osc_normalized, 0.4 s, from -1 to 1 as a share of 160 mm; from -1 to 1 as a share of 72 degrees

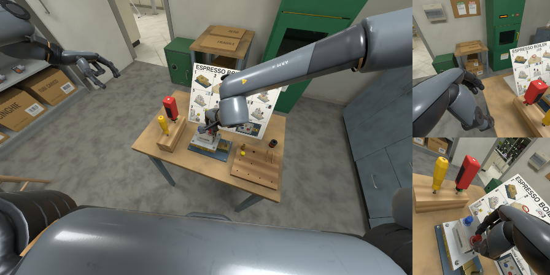R 471 16 974, 0 0 -100, 92 40 0, 3, tips 17 33 123, 25 59 124, 6 45 64, -14 43 57. L 576 434 1114, -10 -49 -87, -98 21 0, 61, tips 17 -8 124, 27 -85 125, 6 -86 124, -13 -40 67. Base. Head 5 56. Camera 121 7 1434, 56 5 -83, 9 -100 0

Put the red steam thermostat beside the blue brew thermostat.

[-0.006, 0.001, 0.001, -0.007, -0.001, -0.201, 1.00, 0.000, 0.000, 0.000, 0.000, 0.000, 0.000, 0.000, 0.000, 0.000, 0.000, 0.000, 0.000, 0.000, 0.000, 0.000, 0.000, 0.000, 0.000, -0.27, 0.000, 0.000, 0.000, 0.000, 0.000, 0.000, 0.000, 0.000, 0.000, 0.000, 0.000, 0.000, 0.000, 0.000, 0.000, 0.000, 0.000]
